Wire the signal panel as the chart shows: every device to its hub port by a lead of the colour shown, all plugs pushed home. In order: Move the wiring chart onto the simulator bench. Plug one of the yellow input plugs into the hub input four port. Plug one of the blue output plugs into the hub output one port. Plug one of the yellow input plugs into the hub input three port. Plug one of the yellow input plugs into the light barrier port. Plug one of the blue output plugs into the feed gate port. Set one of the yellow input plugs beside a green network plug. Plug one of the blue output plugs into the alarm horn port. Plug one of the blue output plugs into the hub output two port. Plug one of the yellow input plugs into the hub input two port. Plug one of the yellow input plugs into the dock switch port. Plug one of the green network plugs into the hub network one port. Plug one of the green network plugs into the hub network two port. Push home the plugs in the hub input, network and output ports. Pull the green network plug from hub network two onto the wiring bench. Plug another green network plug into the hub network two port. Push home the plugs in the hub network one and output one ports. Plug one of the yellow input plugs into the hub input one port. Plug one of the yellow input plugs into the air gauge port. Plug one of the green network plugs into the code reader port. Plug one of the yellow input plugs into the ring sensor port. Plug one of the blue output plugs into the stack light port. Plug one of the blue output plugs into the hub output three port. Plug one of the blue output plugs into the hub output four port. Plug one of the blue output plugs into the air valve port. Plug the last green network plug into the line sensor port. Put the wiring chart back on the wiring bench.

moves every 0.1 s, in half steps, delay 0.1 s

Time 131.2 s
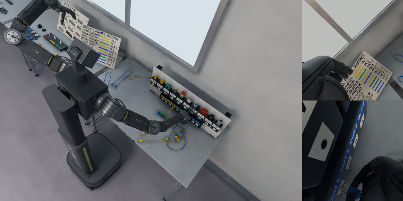C552 R607833467492559580553571453002t514528590i515549592m505538553r492536547l481536543e533775406 L383700560500600500433500425081t513510603i518411604m503410605r489410602l476412586e326694496

R505496512
R506496513
hold
hold
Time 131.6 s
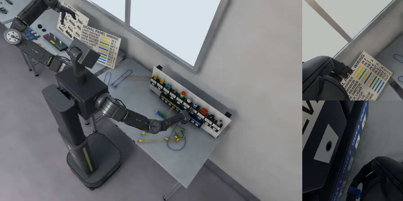C552 R608833467492559580553571453002t513529590i515549592m505538553r492536547l481536543e533775408 L383700560500600500433500425081t513510603i518411604m503410605r489410602l476412586e326694496

hold
hold
hold
hold
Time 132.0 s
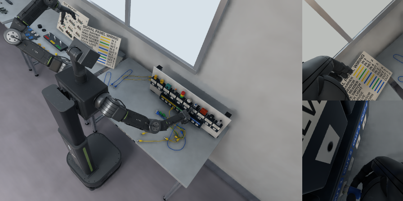C552 R608833467492559580553571453002t513529590i515549592m505538553r492536547l481536543e534775408 L383700560500600500433500425081t513510603i518411604m503410605r489410602l476412586e326694496

hold
hold
hold
hold
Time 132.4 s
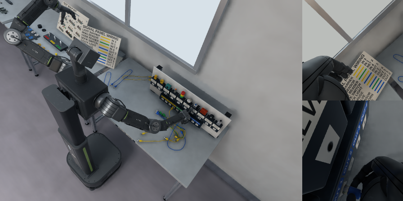C552 R608833468492559580553571453002t513529590i515549592m505538553r492536547l481536543e534775408 L383700560500600500433500425081t513510603i518411604m503410605r489410602l476412586e326694496

hold
hold
hold
R501498507t503514493
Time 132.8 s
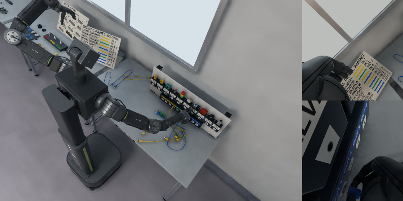C552 R608833468492559580553571453002t513529590i515549592m505538553r492536547l481536543e534775408 L383700560500600500433500425081t513510603i518411604m503410605r489410602l476412586e326694496

R500498506500500500500t503508496i502491494m500499503r500500502l501499502
R498498504t502500499i500500498m500500505r500499503l501497503
R498498501t501495501i499506500m500498507r500499505l500499505
Rt501494501i499506500m500499506r500499504l500499504
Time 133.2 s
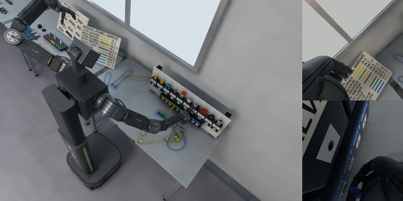C552 R608833468492559580553571453003t514528589i516551591m505537556r492535549l482533545e533775408 L383700560500600500434500425081t513510603i518411604m503410605r489410602l476412586e326694496

R496500495i499505500m500500505
Ri499502500r500500502l500500503
Rt500500501l500500503
Rt500501500i500499500m500501503r500500502l500500502
